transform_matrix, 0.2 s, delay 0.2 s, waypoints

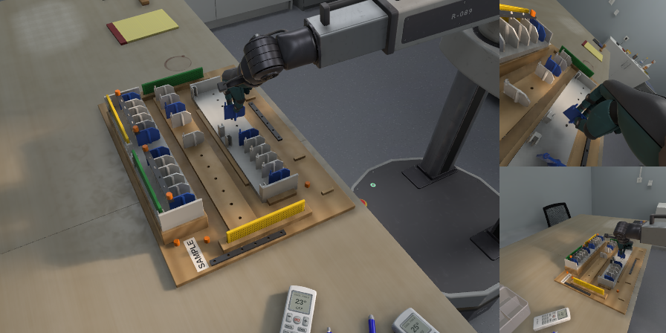R 651 -226 93, 0 -3 -100, -1 -100 3, 3, tips 15 40 122, 23 59 122, 6 57 123, -8 29 66, -17 31 58. Base. Camera 1000 550 774, -31 -62 -73, -89 46 -1
matrix: 1.000 -0.015 0.003 0.651 -0.014 -0.999 -0.029 -0.226 0.004 0.028 -1.000 0.093; gripper: 0.003; thumb: 0.015 0.040 0.122; index: 0.023 0.059 0.122; middle: 0.006 0.057 0.123; ring: -0.008 0.029 0.066; little: -0.017 0.031 0.058
base: 0.000 0.000 0.000

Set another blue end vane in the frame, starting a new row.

matrix: 1.000 -0.015 -0.001 0.650 -0.015 -1.000 -0.027 -0.226 0.000 0.027 -1.000 0.081; gripper: 0.000; thumb: 0.015 0.047 0.119; index: 0.023 0.057 0.121; middle: 0.006 0.051 0.121; ring: -0.008 0.029 0.063; little: -0.016 0.031 0.059
